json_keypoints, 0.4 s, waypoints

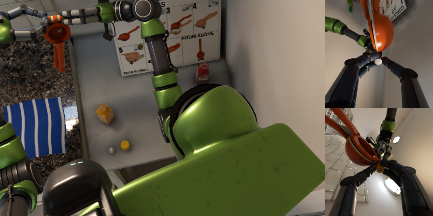R 634 -195 480, 29 92 28, -70 1 72, 9, tips 0 -13 145, 12 11 146, -12 14 147. L 651 -137 500, -25 -93 -26, 96 -26 2, 5, tips 0 14 145, 12 -7 146, -12 -9 145. Base. Camera 8 -57 1347, 26 -20 -94, -61 -79 0
{"right": {"points": [599.2, -304.9, 447.2, 644.2, -195.2, 470.2, 624.2, -195.0, 490.7], "thumb": [0.0, -13.4, 144.7], "index": [11.5, 10.9, 145.8], "middle": [-11.5, 13.8, 146.8]}, "left": {"points": [681.0, -25.2, 531.4, 663.3, -140.5, 500.5, 639.2, -133.9, 500.0], "thumb": [0.0, 13.6, 144.7], "index": [11.5, -7.4, 146.2], "middle": [-11.5, -9.4, 145.4]}, "base": [0.0, 0.0, 0.000]}

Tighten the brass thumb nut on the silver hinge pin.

{"right": {"points": [599.0, -305.0, 447.8, 640.8, -195.1, 473.8, 626.8, -195.0, 488.1], "thumb": [0.0, 0.6, 138.8], "index": [11.5, 2.5, 142.9], "middle": [-11.5, 0.6, 141.7]}, "left": {"points": [680.7, -24.7, 532.1, 660.6, -139.5, 501.7, 641.3, -134.3, 501.3], "thumb": [0.0, -5.4, 135.7], "index": [11.5, 4.9, 140.7], "middle": [-11.5, 8.1, 136.9]}, "base": [-0.7, -0.3, 0.000]}
